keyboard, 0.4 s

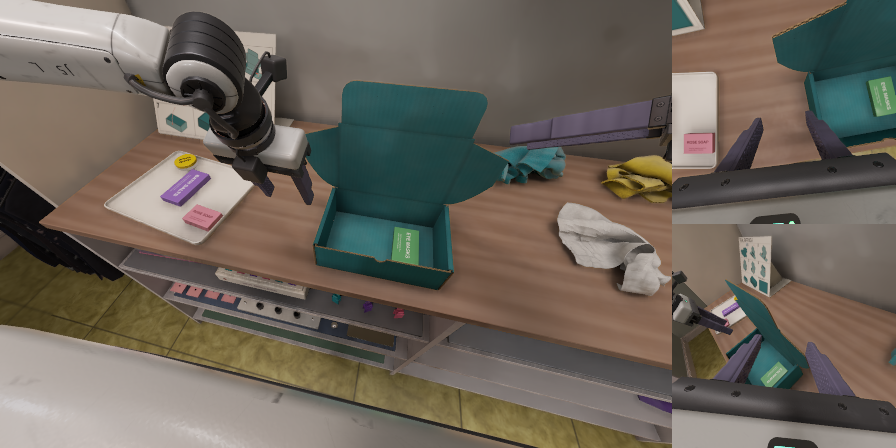R 283 200 318, -63 54 56, 78 42 47, 74. L -91 327 335, 10 94 33, 96 0 -27, 71. Base. Head 11 52. Camera 462, 0 78 62, 100 0 0

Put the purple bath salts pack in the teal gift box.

L> a105 f15 w46 e2
